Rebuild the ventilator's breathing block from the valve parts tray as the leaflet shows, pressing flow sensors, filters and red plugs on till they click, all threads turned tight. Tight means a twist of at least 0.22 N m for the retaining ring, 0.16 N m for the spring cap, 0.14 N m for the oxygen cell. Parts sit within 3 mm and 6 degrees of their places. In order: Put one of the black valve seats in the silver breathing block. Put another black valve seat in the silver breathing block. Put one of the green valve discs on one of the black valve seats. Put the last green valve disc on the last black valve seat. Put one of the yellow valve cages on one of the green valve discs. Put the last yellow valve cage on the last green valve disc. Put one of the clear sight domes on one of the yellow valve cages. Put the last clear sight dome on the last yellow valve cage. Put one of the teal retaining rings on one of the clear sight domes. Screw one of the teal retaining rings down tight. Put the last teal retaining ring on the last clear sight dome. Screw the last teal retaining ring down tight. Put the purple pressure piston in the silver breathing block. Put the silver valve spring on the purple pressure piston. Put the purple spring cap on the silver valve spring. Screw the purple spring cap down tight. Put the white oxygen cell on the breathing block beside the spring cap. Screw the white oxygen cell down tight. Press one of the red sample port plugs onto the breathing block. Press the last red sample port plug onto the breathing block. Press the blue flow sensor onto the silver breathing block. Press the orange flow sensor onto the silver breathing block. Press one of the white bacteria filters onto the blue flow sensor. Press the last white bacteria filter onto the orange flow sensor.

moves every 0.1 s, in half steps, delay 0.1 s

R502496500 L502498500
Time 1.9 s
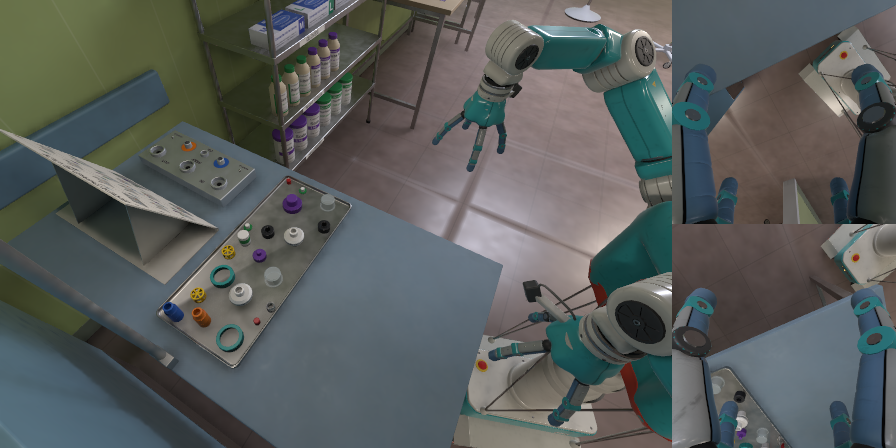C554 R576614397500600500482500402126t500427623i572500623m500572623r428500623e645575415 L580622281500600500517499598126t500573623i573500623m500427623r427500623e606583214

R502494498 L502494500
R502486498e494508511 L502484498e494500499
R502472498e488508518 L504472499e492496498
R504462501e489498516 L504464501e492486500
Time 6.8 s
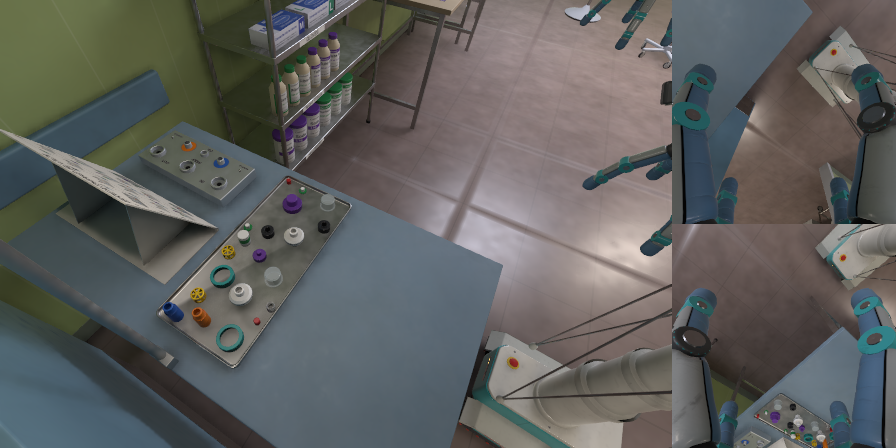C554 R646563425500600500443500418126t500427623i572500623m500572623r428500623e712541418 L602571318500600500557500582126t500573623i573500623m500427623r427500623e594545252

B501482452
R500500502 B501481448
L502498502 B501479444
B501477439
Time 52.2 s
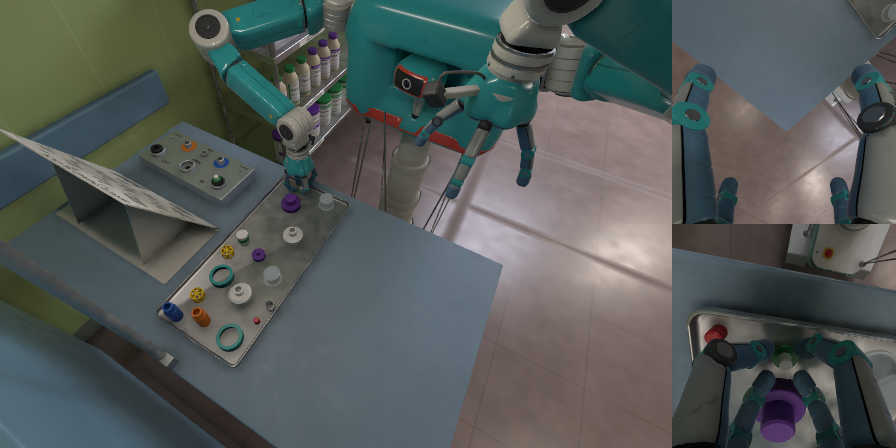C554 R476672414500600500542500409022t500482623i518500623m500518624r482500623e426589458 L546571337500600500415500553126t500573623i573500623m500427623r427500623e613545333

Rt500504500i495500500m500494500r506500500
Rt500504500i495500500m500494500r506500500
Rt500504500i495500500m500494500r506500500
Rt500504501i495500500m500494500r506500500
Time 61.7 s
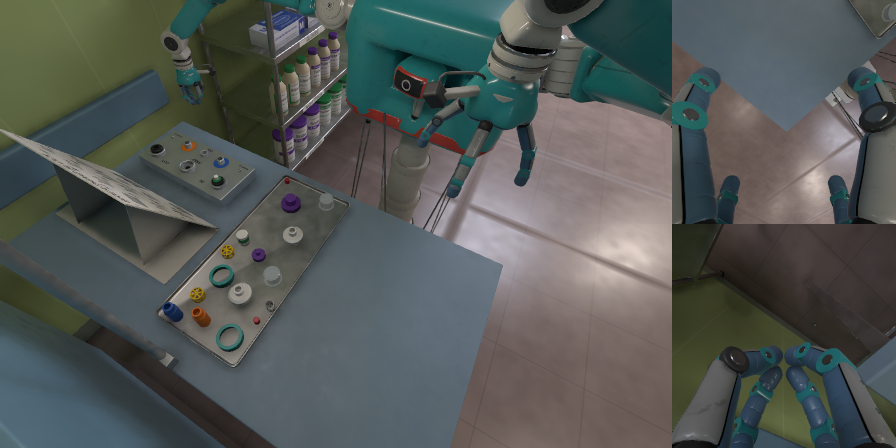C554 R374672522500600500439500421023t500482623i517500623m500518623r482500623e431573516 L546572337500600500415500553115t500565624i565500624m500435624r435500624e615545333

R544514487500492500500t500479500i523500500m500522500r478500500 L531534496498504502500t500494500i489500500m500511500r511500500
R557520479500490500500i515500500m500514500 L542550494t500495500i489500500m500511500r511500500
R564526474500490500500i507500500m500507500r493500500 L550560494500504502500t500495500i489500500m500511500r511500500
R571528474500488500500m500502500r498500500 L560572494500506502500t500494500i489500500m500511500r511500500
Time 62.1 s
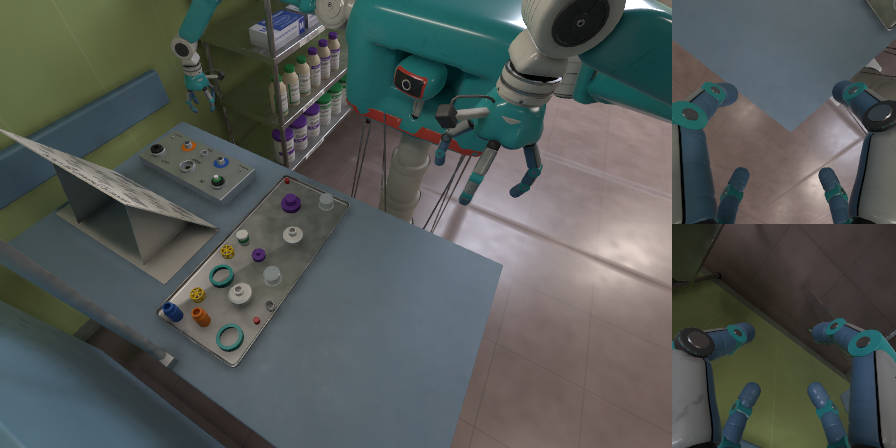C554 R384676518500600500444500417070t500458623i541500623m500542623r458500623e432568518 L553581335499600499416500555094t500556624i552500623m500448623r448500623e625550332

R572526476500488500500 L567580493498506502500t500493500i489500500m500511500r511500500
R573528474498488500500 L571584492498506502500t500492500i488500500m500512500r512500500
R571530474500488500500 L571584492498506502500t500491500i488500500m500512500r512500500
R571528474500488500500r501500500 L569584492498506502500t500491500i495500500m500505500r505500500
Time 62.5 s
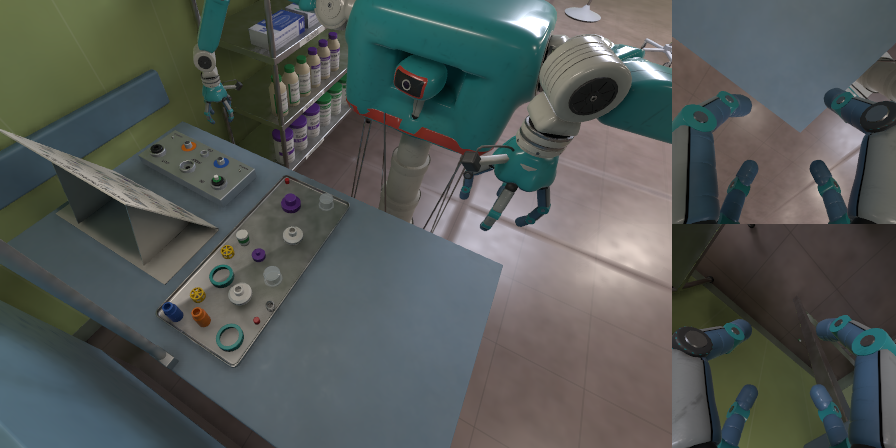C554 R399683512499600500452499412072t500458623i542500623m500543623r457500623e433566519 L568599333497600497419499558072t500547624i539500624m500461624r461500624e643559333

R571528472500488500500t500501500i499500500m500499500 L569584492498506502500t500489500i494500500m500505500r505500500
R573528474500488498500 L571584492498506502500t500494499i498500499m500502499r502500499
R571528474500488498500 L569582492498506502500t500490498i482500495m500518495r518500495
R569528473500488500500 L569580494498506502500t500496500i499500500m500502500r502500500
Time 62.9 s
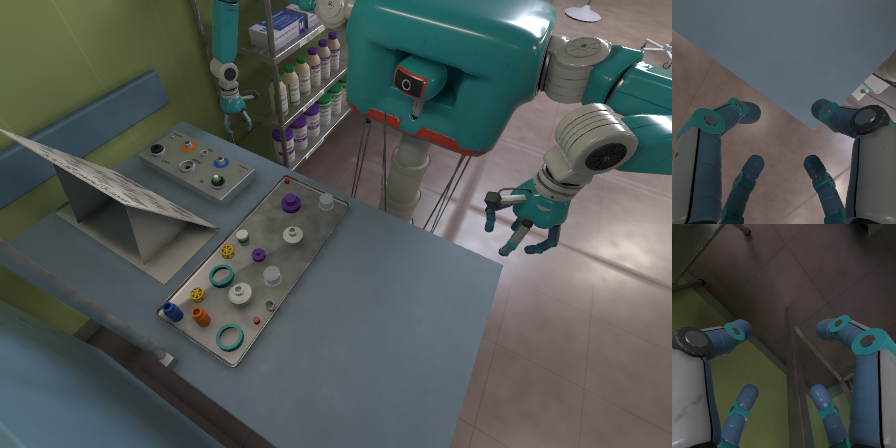C554 R414690506500600500460500408071t500458623i542500623m500542623r458500623e432568518 L583618331496600496421499562056t500536623i533500623m500467623r467500623e659564340

R569528473500488500500 L568576496498506502500t500491498i489500497m500511497r511500497
R568528475500488500500 L572574496498506502500t500499501i507500502m500493502r493500502
R570528476500488500500 L576574497498504502500
R571528474500488500500 L580576500497506504500m500493502r493500502
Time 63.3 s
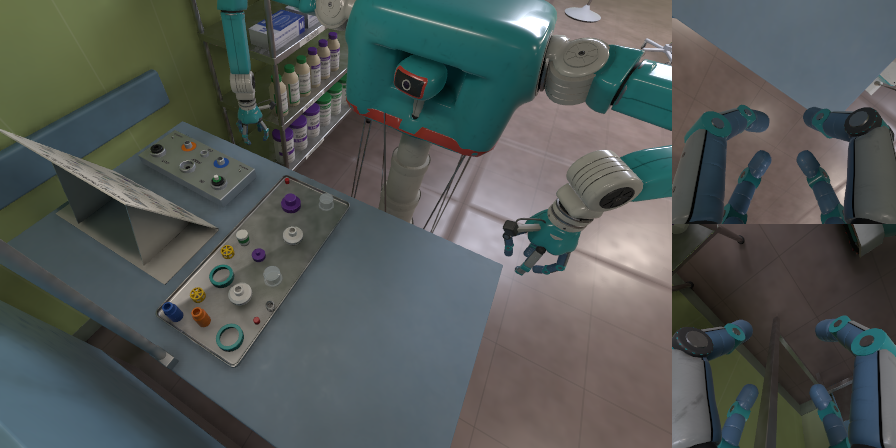C554 R429697500500600500469500405070t500458623i542500623m500542623r458500623e432574518 L598635330494600494424499565043t500530622i527500622m500473622r473500622e672565349

R569528473500488500500 L581574502497506504500
R571528474500488500500 L585570503498506502500i501500500
R571528474500488500500 L585568503498506502500
R571528474500488500500 L589566506498506502500
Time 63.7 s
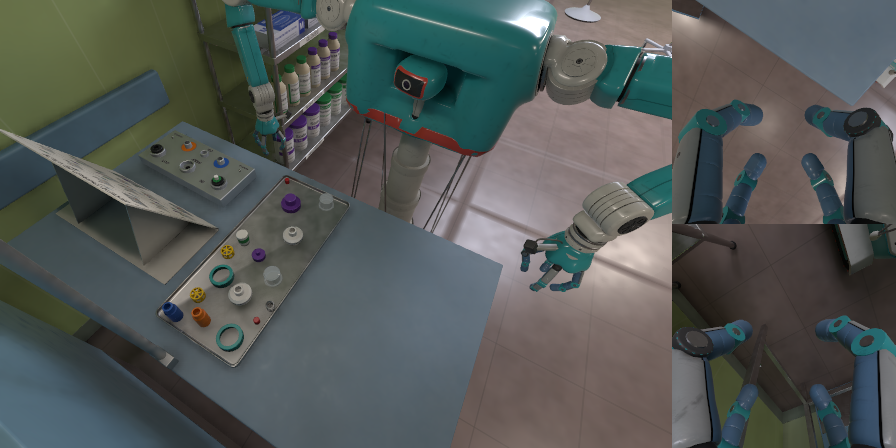C554 R444703495500600500478500403070t500458623i541500623m500542623r458500623e432584518 L616652330492599493427499568049t500531623i532500623m500469623r469500623e679562358

R571528474500488500500 L588564508498506502500
R571528474500488500500 L589562512498506502500
R571528474500488500500 L589562516500506502500
R571528474500488500500 L585564524498506502500
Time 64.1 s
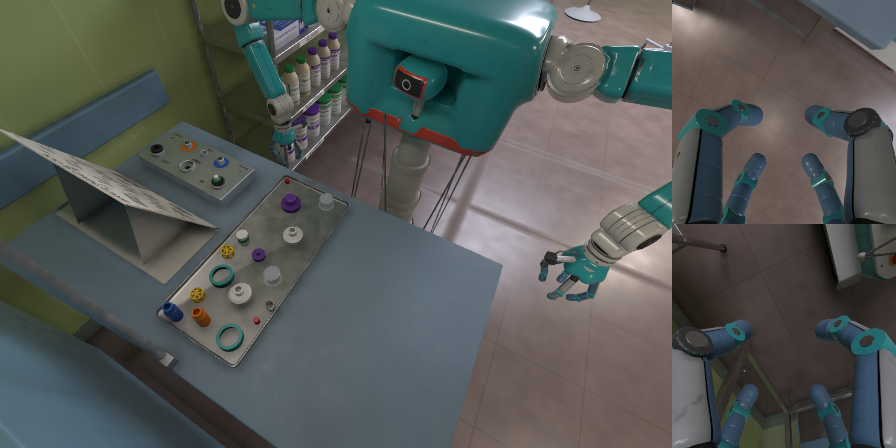C554 R460710489500600500487500401070t500458623i541500623m500542623r458500623e434597517 L635666331491599491430500572049t500532623i532500623m500469623r469500623e683560363

R566528475500488500500 L577568534497504504500
R558524477500490500500 L562574547498504502500
R548520483500492500500 L547576561498506502500
R533512488500494500500 L528572571498506502500
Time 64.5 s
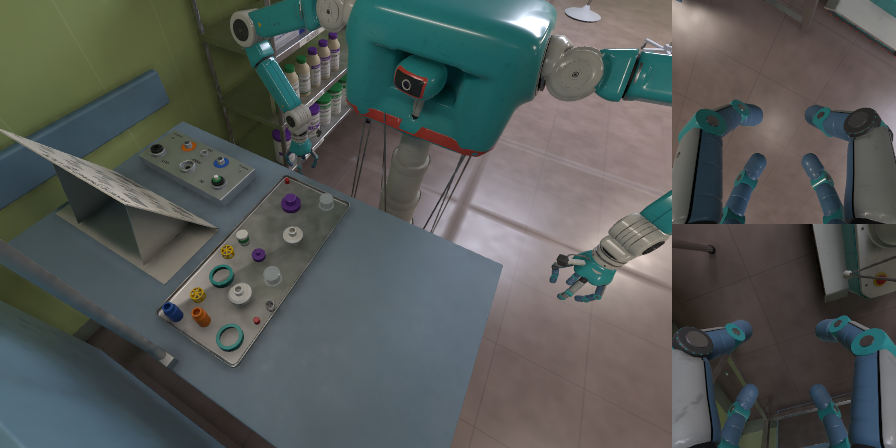C554 R473716483500600500495500400070t500458623i541500623m500542623r458500623e438610515 L650682340489599490433500574049t500531623i532500623m500469623r469500623e685566363

R520506492500496500500 L513570578498506502500
R511502496 L498556571497506504500
L490542559
L486534550498504502500
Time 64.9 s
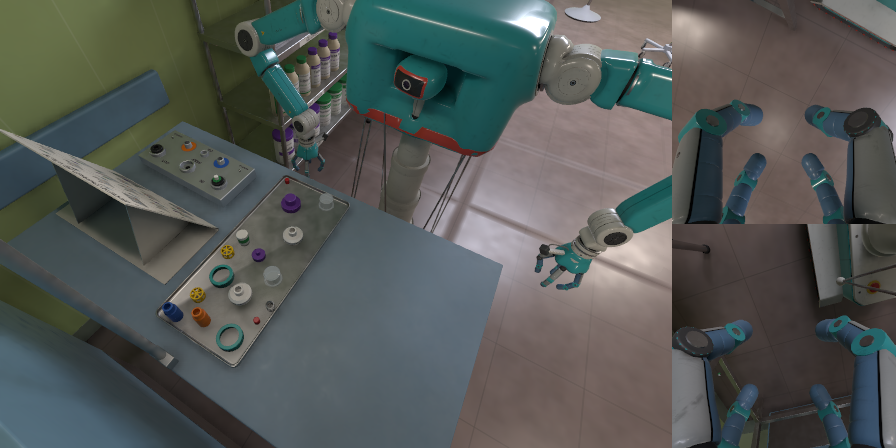C554 R477718482500600500497500400070t500458623i541500623m500542623r458500623e439613515 L652696355486598489436499577049t500531623i532500623m500469623r469500623e688578366

L483536554
L480542565498504502500
L474546574498506502500
L473550580498506502500
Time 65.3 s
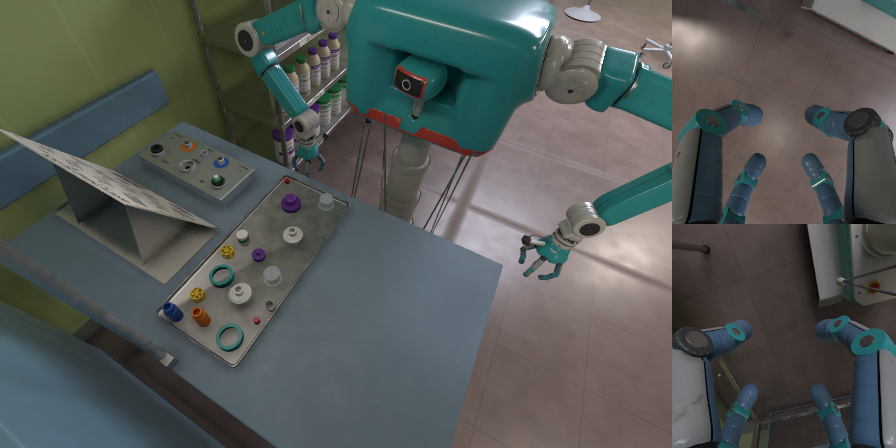C554 R477718482500600500497500400070t500458623i541500623m500542623r458500623e439613515 L648706368485598488438500579049t500531623i532500623m500469623r469500623e695593383

L469552581496506501500
L472548578496504501500e495588675
L477542573498504502500e474572664
L480534557e464554634
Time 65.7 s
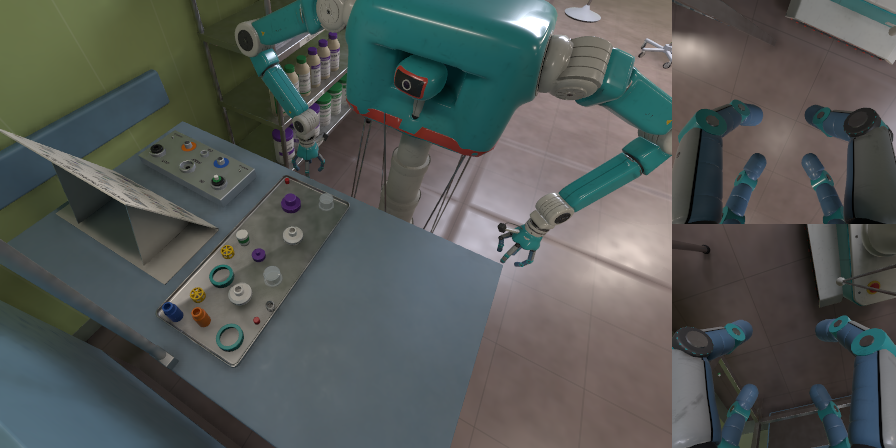C554 R477718482500600500497500400070t500458623i541500623m500542623r458500623e439613515 L642717385483598487441500581049t500531623i532500623m500469623r469500623e694612417

L483526543498504500500e463540601
L486516530e471524563
L492510519e480514537
Le490506518
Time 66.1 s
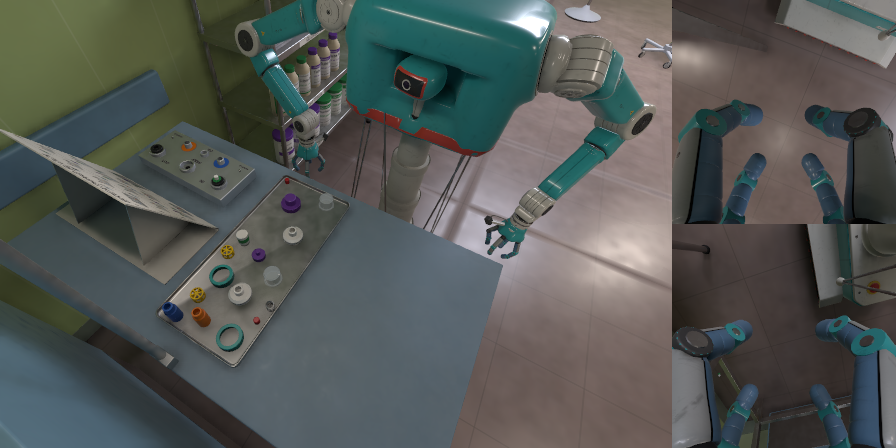C554 R477718482500600500497500400070t500458623i541500623m500542623r458500623e439612515 L638722394483598487443501582049t500531623i532500623m500469623r469500623e688618433

hold
hold
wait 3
L498496500
hold
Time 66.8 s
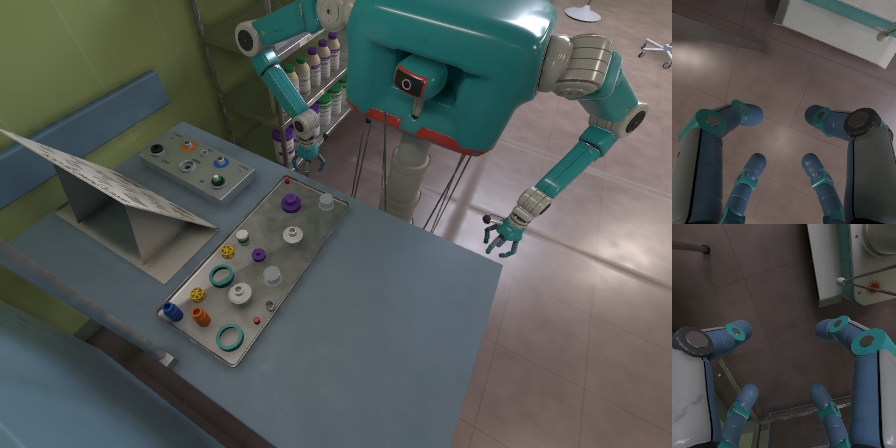C554 R477718482500600500497500400070t500458623i541500623m500542623r458500623e439613515 L638722394483598487443501582049t500531623i532500623m500469623r469500623e687618434

hold
hold
hold
Re515506526
Re531510547
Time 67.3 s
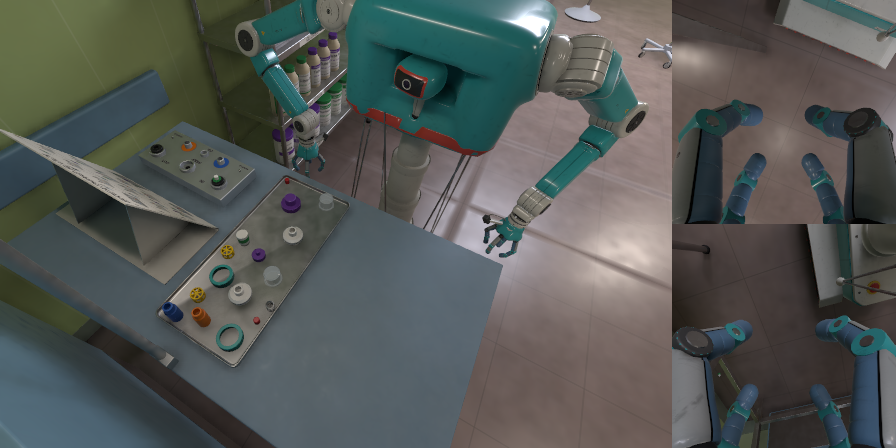C554 R477718482500600500497500400070t500458623i541500623m500542623r458500623e440613517 L638722394483598487443501582049t500531623i532500623m500469623r469500623e687618434

R500498500e539512551
Re541514547
Re544516546
R500498500498498502500e548516547
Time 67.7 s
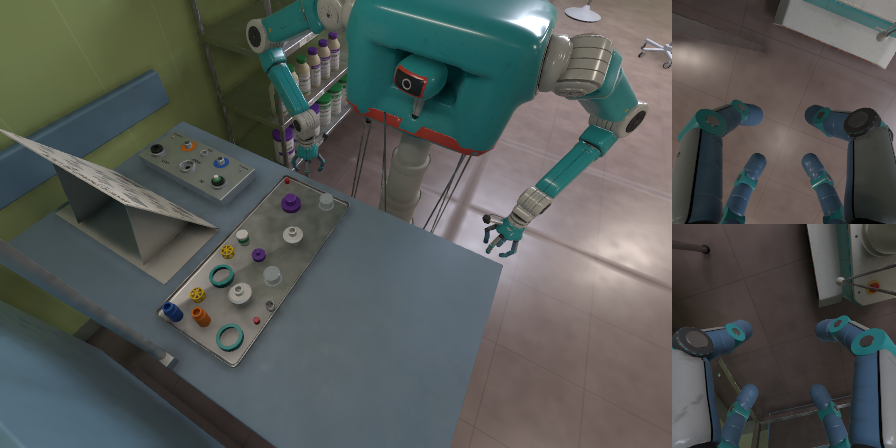C554 R477718482500600501497501400070t500458623i541500623m500542623r458500623e449616527 L638722394483598487443501582049t500531623i532500623m500469623r469500623e687618434

Re552516545
R500498500e557518542
R498498500e563520540
Re568522536
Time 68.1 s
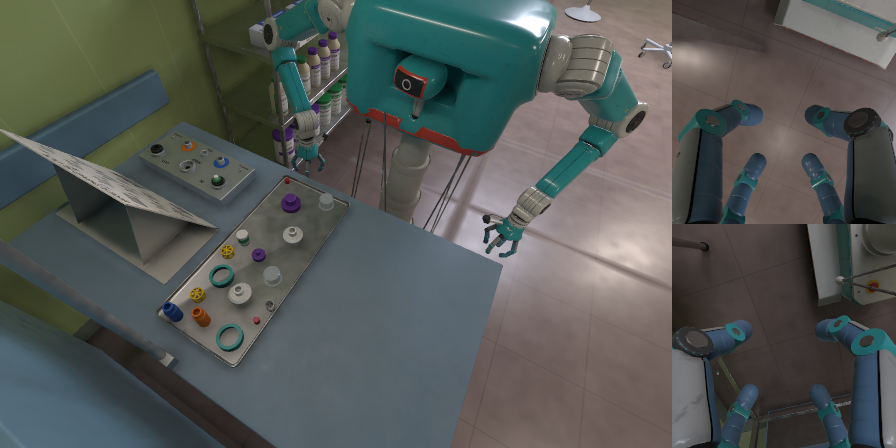C554 R477718482500600500498500400070t500458623i541500623m500542623r458500623e461620536 L638722394483598487443501582049t500531623i532500623m500469623r469500623e687618434

R498498500e571524531
Re576526528
Re583528523
R498498500e585528515
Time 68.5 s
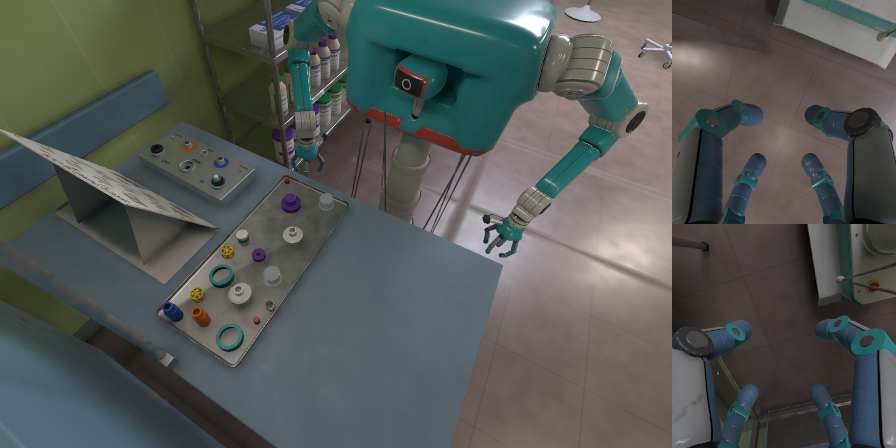C554 R477718482501600500498500400070t500458623i541500623m500542623r458500623e477625542 L638722394483598487443501582049t500531623i532500623m500469623r469500623e687618434

Re588528508
R498498500500502502500e592528501
Re568520498
hold
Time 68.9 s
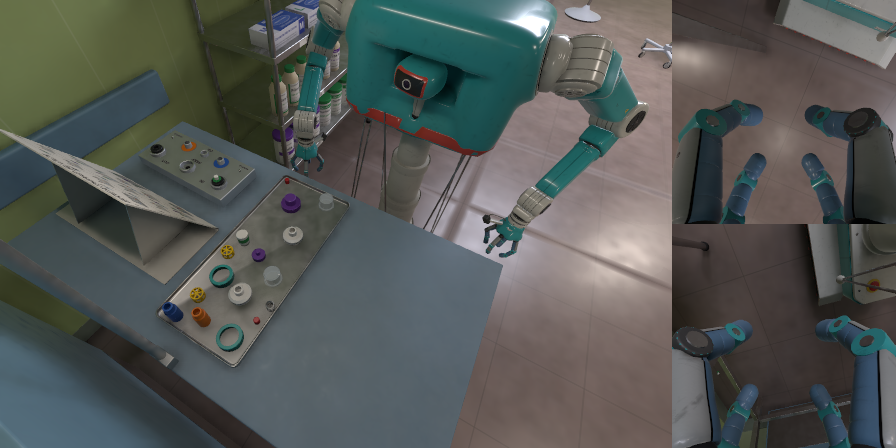C554 R477718482501600500497500400070t500458623i541500623m500542623r458500623e494630543 L638722394483598487443501582049t500531623i532500623m500469623r469500623e687618434

hold
hold
B497500495
B490500484
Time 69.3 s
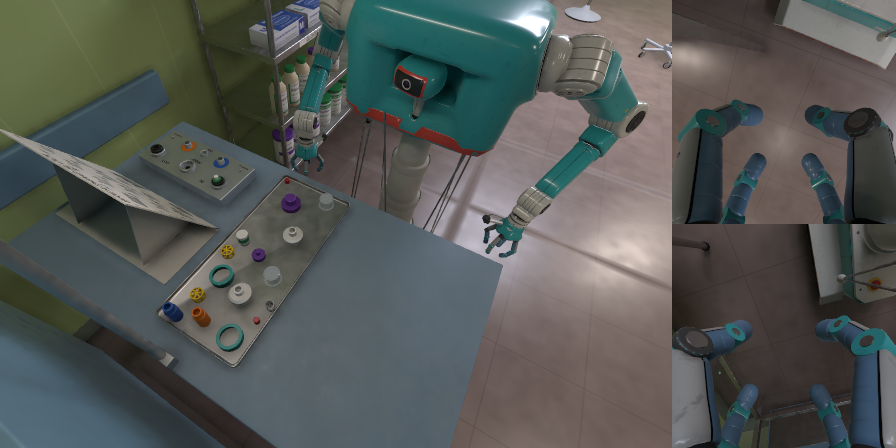C554 R477718482500600500497500400070t500458623i541500623m500542623r458500623e495630544 L638722394483598487443501582049t500531623i532500623m500469623r469500623e688618434

B483500470
R505498505 B477500457
R502498502 L500498500 B470500445
R500498502 B465502434
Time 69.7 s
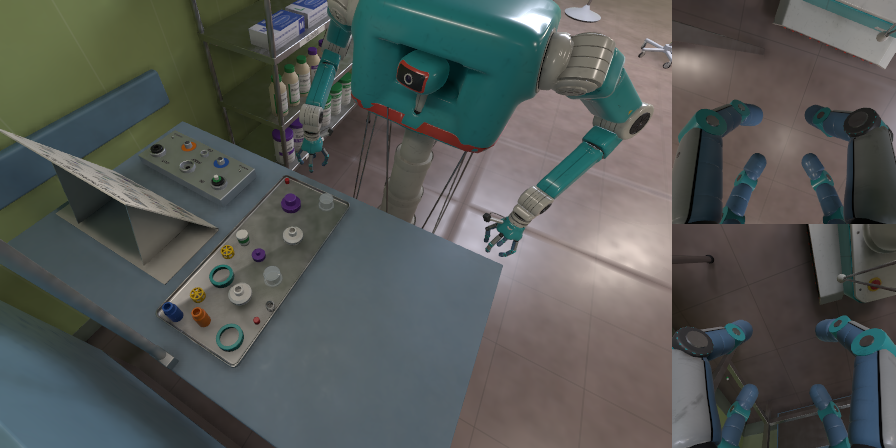C554 R485718496500600500489500401070t500458623i541500623m500542623r458500623e511630558 L638722395482598488450501586049t500531623i532500623m500469623r469500623e691618429

B460502427
B457502422
L500498500 B455502416
L498498498500502500500 B454504414
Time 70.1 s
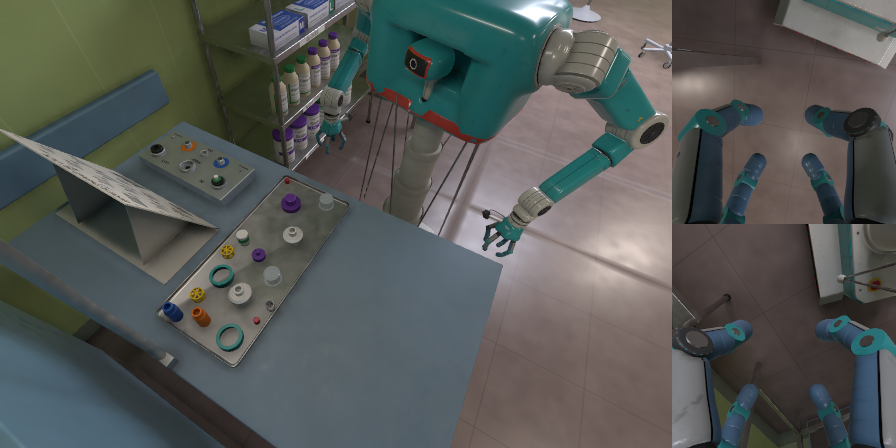C554 R506718525500600500470500405070t500458623i541500623m500542623r458500623e544630582 L636722396480598492468501595049t500531623i532500623m500469623r469500623e694618419

B454505416
B457505423
B460505430
B464507445
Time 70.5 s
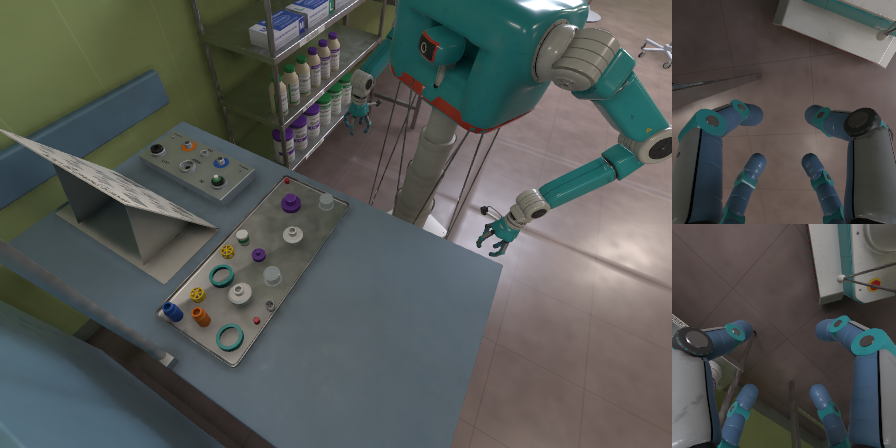C554 R536718554500600500447500415070t500458623i541500623m500542623r458500623e587630600 L631722397478598497493501600049t500531623i532500623m500469623r469500623e693618404

B469508460
R500498498 B476508473
L498498502500498500500 B483509490
R494498499 L502498502 B490510503
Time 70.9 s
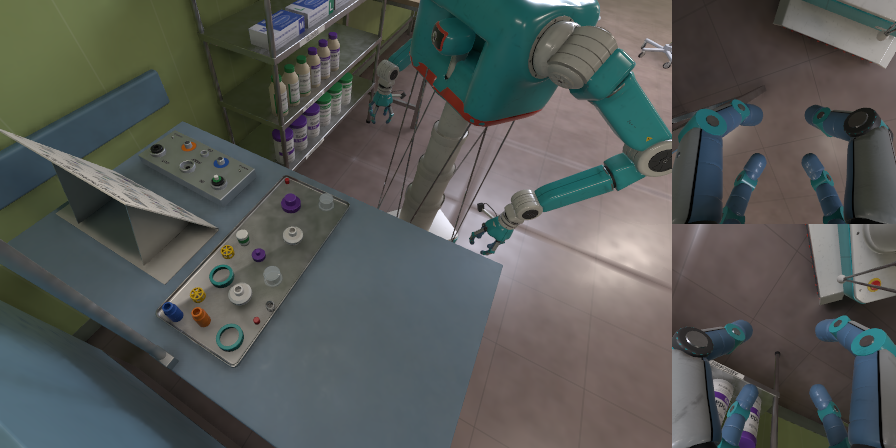C554 R559718569500600500435500424070t500458623i541500623m500542623r458500623e611630605 L628722399478598501508501600049t500531623i532500623m500469623r469500623e691618398

L500498498
hold
hold
hold
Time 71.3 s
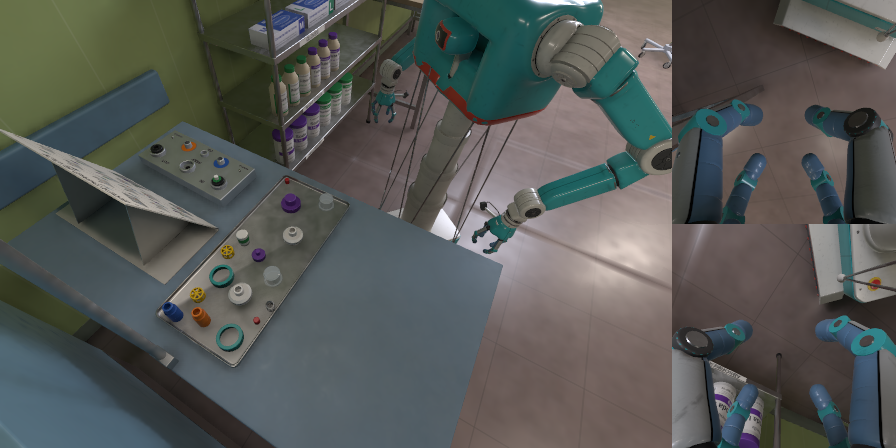C554 R559718569500600500435500424070t500458623i541500623m500542623r458500623e611630606 L631722400478598500506501600049t500531623i532500623m500469623r469500623e694618400

hold
B500500500
R500500500 L500500500
R498506500e497508504 L498506500e500510502
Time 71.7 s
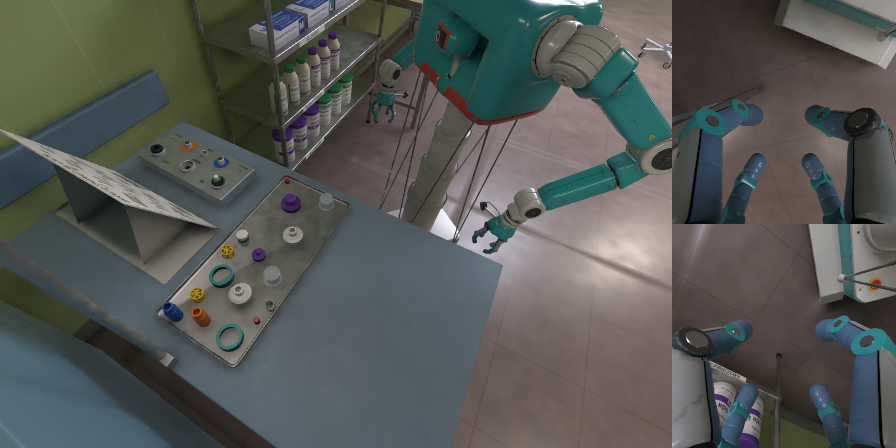C554 R559718569500600500436500424070t500458623i541500623m500542623r458500623e611630605 L631722400478598500506501600049t500531623i532500623m500469623r469500623e693618400

R500514500e495514505 L500514500e500518502
R500520500e495520505 L502520500e500522500
R500526500e495526505 L500526500e500528500
R500532500e495532505 L498532500e500536500
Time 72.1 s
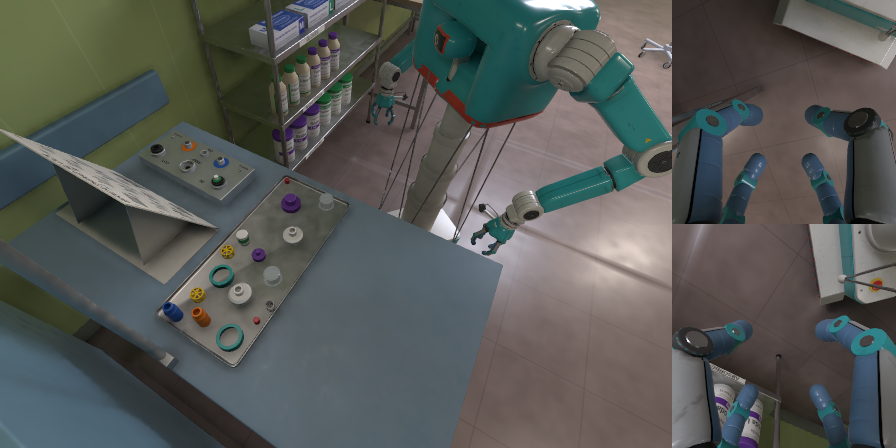C554 R559722569500600500436500424070t500458623i541500623m500542623r458500623e610634606 L631726400478598500506501600049t500531623i532500623m500469623r469500623e693623400

R500538500e495538505 L500538500e500540500
R502542500e495540503 L500542500e499544506
R502550500e494542501 L500548500e496548507
R500550500e494542501 L500548500e495548505
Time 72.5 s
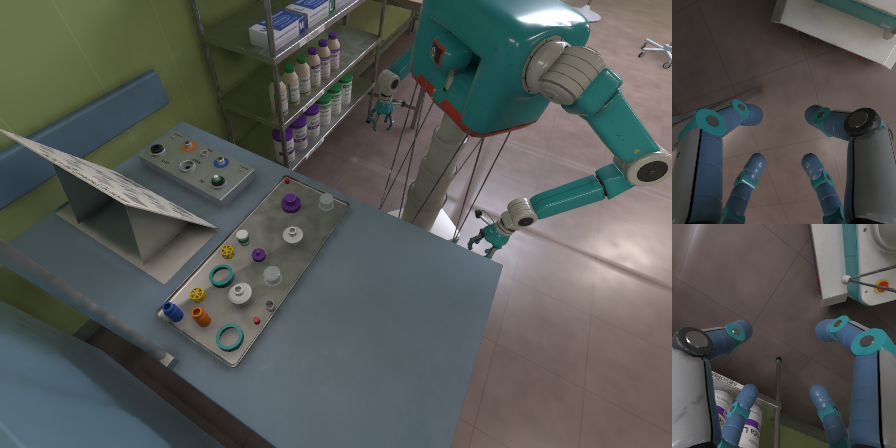C554 R559731569500600500436500424070t500458623i541500623m500542623r458500623e608643607 L631735400478598500506501600049t500531623i532500623m500469623r469500623e693632401

R500540500e496540501 L500542500e498542502
R500540500e496540501 L500540500e498542502
R500540500e496538501 L500538500e498540502
R500536500e496536501 L500536500e500538502
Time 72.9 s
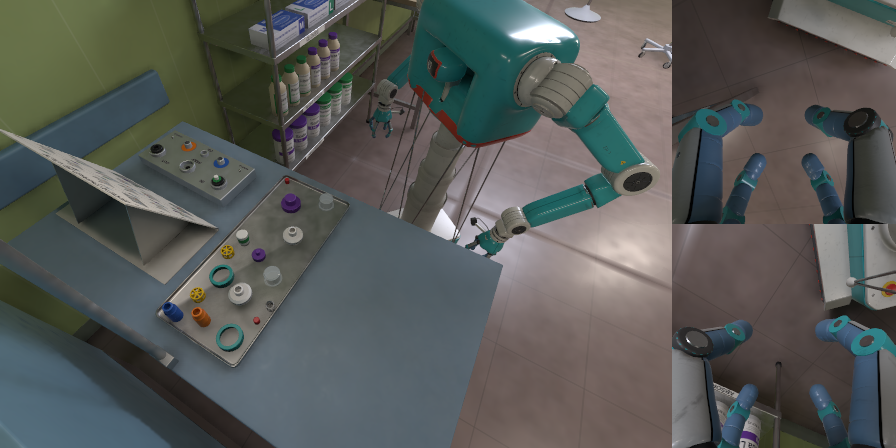C554 R559741569500600500435500424070t500458623i541500623m500542623r458500623e607652607 L631745400478598500506501600049t500531623i532500623m500469623r469500623e693641401

R500532500e497536504 L500534500e500538502
R500536500e497538504 L500536500e500540502
R500540500e496540501 L500540500e498542502
R500542500e496540499 L500542500e496542501
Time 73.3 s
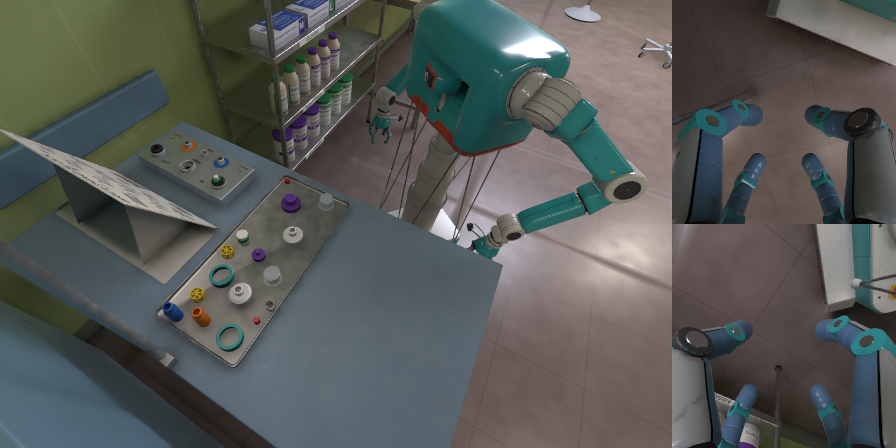C554 R559749569500600500436500424070t500458623i541500623m500542623r458500623e607660608 L631754400478598500506501600049t500531623i532500623m500469623r469500623e693650402

R500540500e496538499 L500540500e496540501
R502536500e498536502 L500534500e498536502
R502534500e497536504 L502534500e500536500
R500538500e496540501 L502540500e498540502
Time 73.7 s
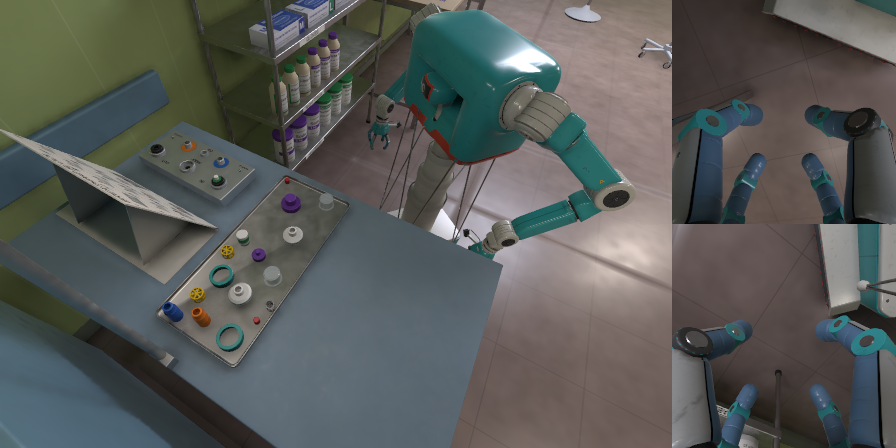C554 R559758569500600500436500424070t500458623i541500623m500542623r458500623e606668608 L631763400478598500506501600049t500531623i532500623m500469623r469500623e692658402

R500540500e496540501 L500540500e498540502
R500542500e496540499 L500540500e495542503
R500540500500500498500e496540499 L500540500e497540504
R500538500e496538499 L500538500500500498500e498540502
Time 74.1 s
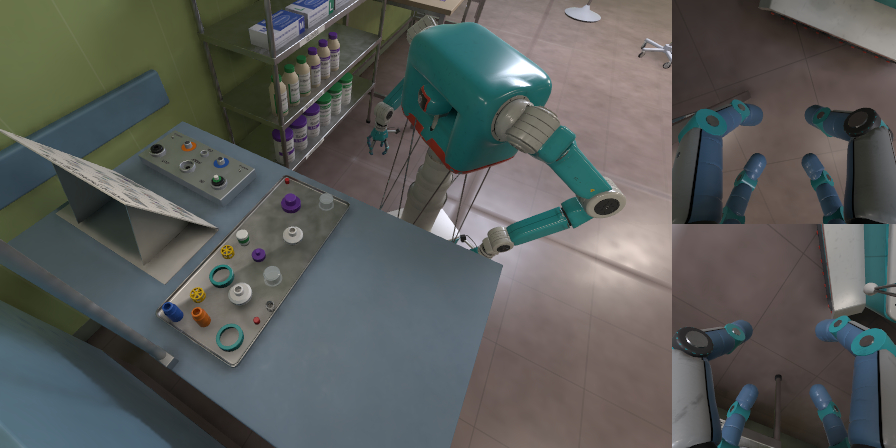C554 R559768569500600500436500424070t500458623i541500623m500542623r458500623e605676608 L631772400478598500506501600049t500531623i532500623m500469623r469500623e692666402

R500538500e496536501 L500538502e498540502
R500538500e496536501 L500536502e498538502
R500540500e496538501 L500540500e496540501
R500540500e496538501 L500540498e498540502
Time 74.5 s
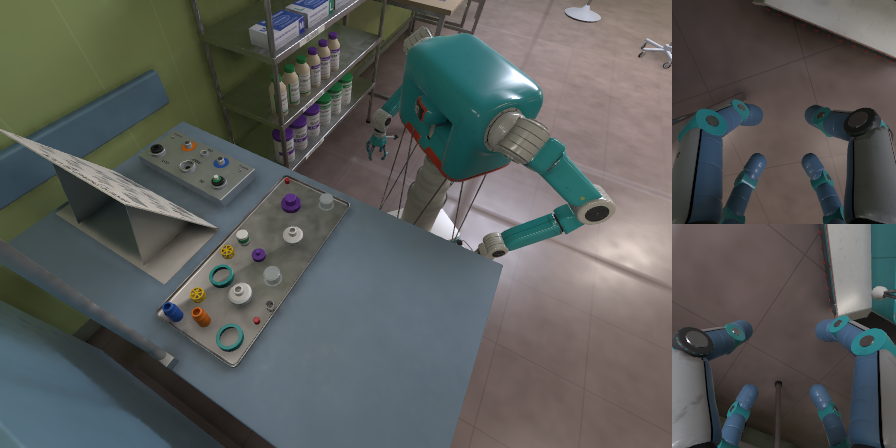C554 R560776569501600500436501424070t500458623i541500623m500542623r458500623e604684609 L631781400479598501506501600049t500531623i532500623m500469623r469500623e691675402

R500540500e496538501 L500542500e497540504
R500542500e496538499 L500542500e495540503
R500540500e496536499 L500538500e496538501
R500536500e496534501 L500536500e498536502
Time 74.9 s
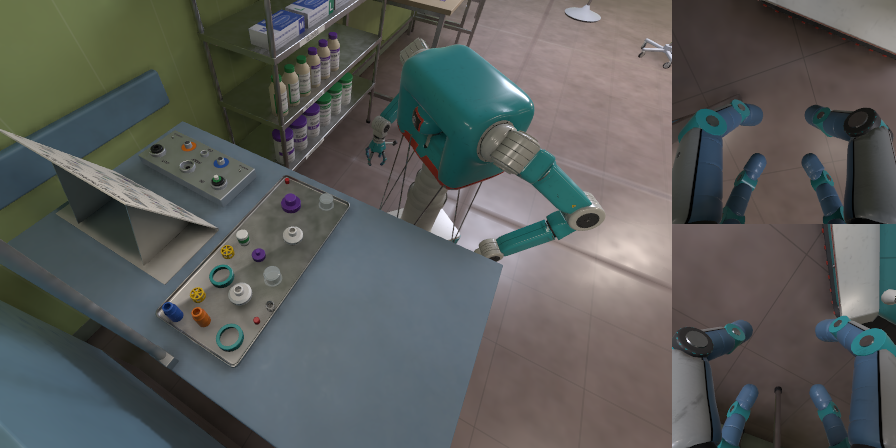C554 R560786569501600500436501424070t500458623i541500623m500542623r458500623e603693609 L631790400479598501506501600049t500531623i532500623m500469623r469500623e690683403

R500536500e496534501 L500536500e497536504
R500538500e496536499 L500538500e495538503
R500540500e496536499 L500540500e496538501
R500538500e496536501 L500538500e495536497
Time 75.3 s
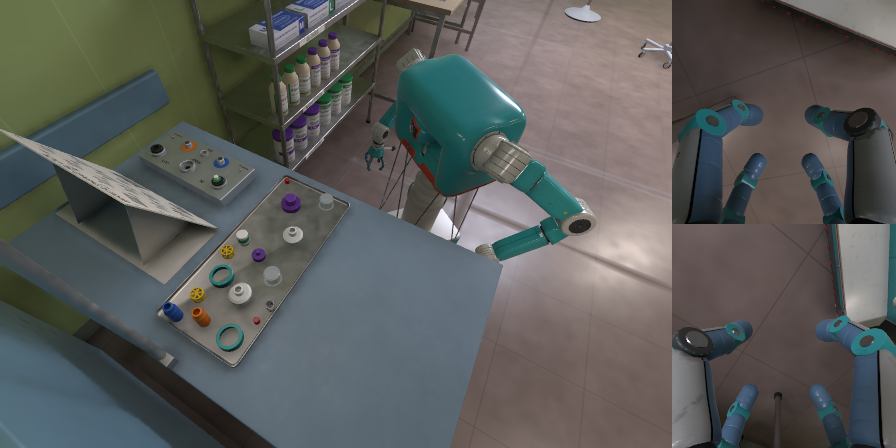C554 R560794569501600500435501424070t500458623i541500623m500542623r458500623e603700609 L631799400479598501506501600049t500531623i532500623m500469623r469500623e689691403

R500540500e494538501 L500540500e494538499
R500540500e494538499 L500542500e494538501
R500538500e494536499 L500538500e495536503
R498540500e494536499 L500540500e493538503
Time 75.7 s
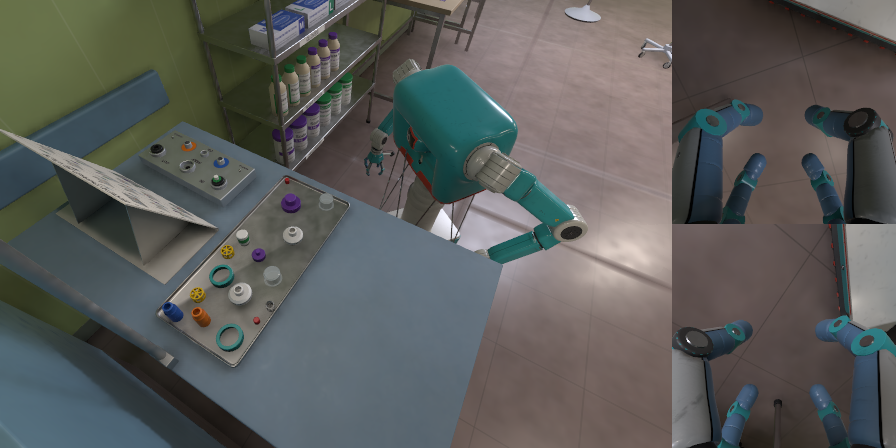C554 R560803569501600500436501424070t500458623i541500623m500542623r458500623e601708609 L631808400479598501506501600049t500531623i532500623m500469623r469500623e688699403

R498540500e494536499 L500538500e493536503
R500536500e494534501 L500536500e494534501
R500534500e493532503 L498534500e496534501
R498530500e495530503 L498530500e495532503
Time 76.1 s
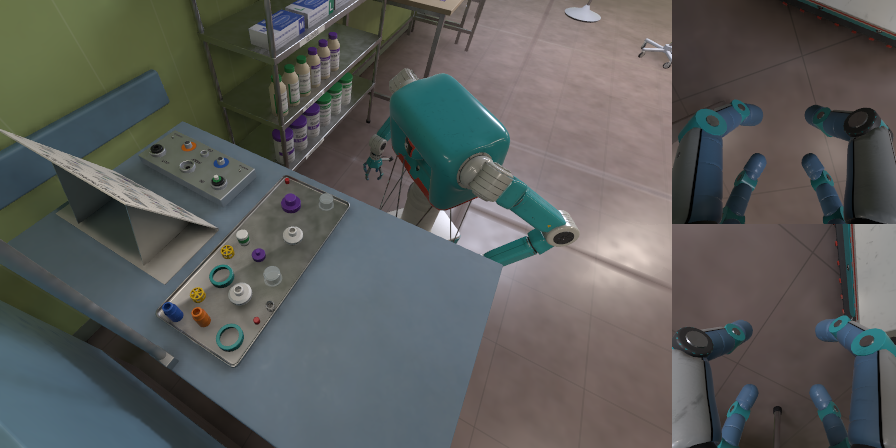C554 R560812569501600500436501424070t500458623i541500623m500542623r458500623e600716609 L631816400479598501506501600049t500531623i532500623m500469623r469500623e687707404

R498524500e496526501 L498524500500500502500e498526502
R500518500500500502500e496518501 L498518500e498518502
R500512500e496510501 L498512500e498514502
R500506500 L498506500e498508502
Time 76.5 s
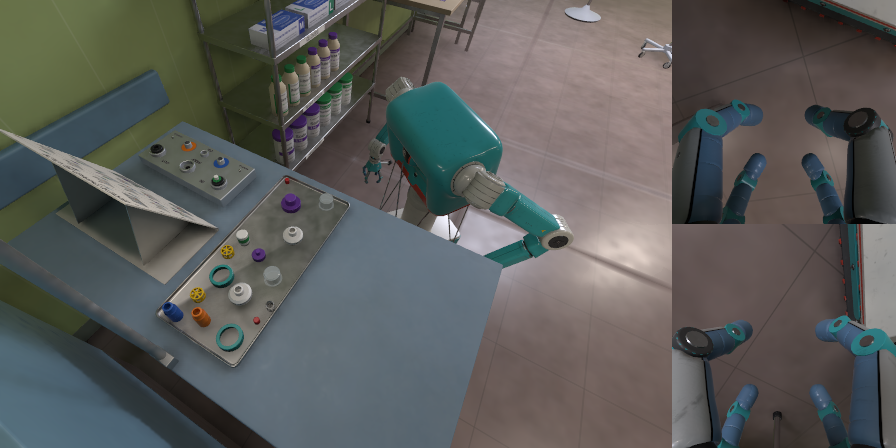C554 R559817569500600500436500424070t500458623i541500623m500542623r458500623e599719609 L631821400478598500506501600049t500531623i532500623m500469623r469500623e686711404

hold
R500500500
hold
hold
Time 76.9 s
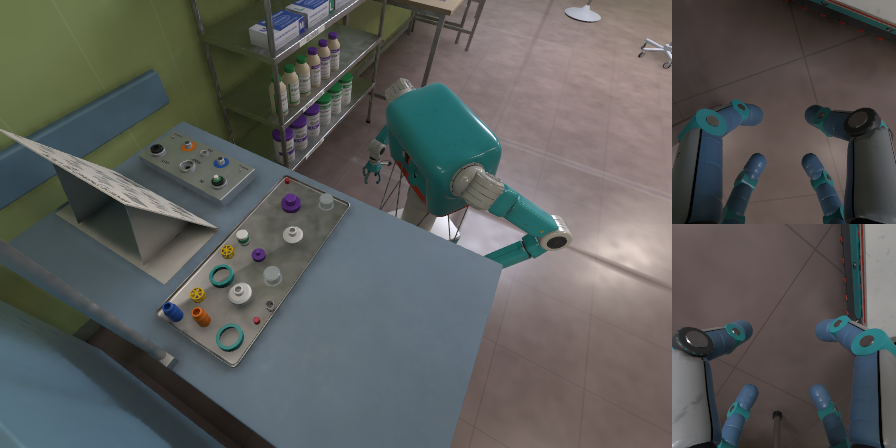C554 R559818569500600500436500424070t500458623i541500623m500542623r458500623e599720609 L630822400478598500506501600049t500531623i532500623m500469623r469500623e686712404

hold
hold
hold
hold
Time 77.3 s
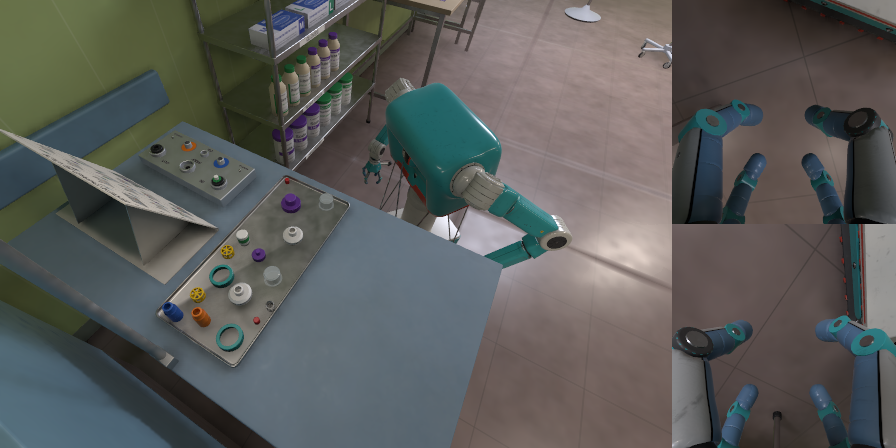C554 R559818569500600500436500424070t500458623i541500623m500542623r458500623e599720609 L631822400478598500506501600049t500531623i532500623m500469623r469500623e686712404

hold
hold
hold
R502504500e498504502 L502504500e500504500
